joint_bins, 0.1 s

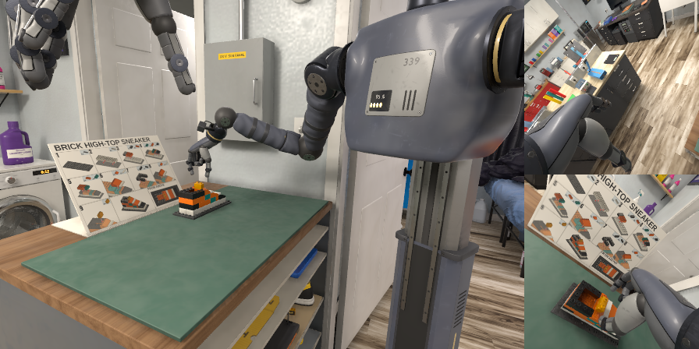R joints -34 36 54 116 29 -82 38, 271 -636 154, 0 -1 -100, 48 -88 1, 33, tips 14 14 124, 15 80 125, 6 44 74, -10 40 66, -21 39 59. L joints 88 21 -65 91 54 -98 60, 606 53 398, 0 0 -100, -100 0 0, 96, tips 15 12 123, 21 -106 124, 4 -106 125, -13 -107 122, -28 -104 102. Torso joints 828. Base. Camera 651 352 371, -54 -82 -21, -84 54 2

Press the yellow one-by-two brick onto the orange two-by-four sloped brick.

128 129 125 133 127 124 134 121 128 122 128 128 134 128 128 128 128 128 128 128 128 128 128 128 128 128 128 128 128 128 255 128 128 128 128 128 128 128 128 128 128 128 128 128 128 128 128 128 128 128
